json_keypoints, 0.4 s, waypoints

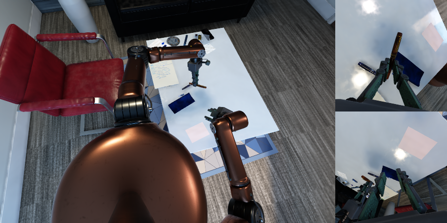R 491 279 655, 0 45 -89, -60 -71 -36, 34. L 515 562 558, 7 -40 -91, -75 -63 22, 13. Camera 167 55 1449, 10 35 -93, 97 -24 1
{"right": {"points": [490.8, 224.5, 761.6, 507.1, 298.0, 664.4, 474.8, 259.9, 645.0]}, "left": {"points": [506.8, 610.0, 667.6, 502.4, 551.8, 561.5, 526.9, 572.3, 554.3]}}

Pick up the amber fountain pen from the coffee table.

{"right": {"points": [482.1, 305.0, 755.7, 504.3, 392.5, 672.2, 462.4, 366.5, 651.1]}, "left": {"points": [489.2, 622.8, 671.6, 489.4, 555.3, 571.8, 507.9, 562.9, 568.8]}}
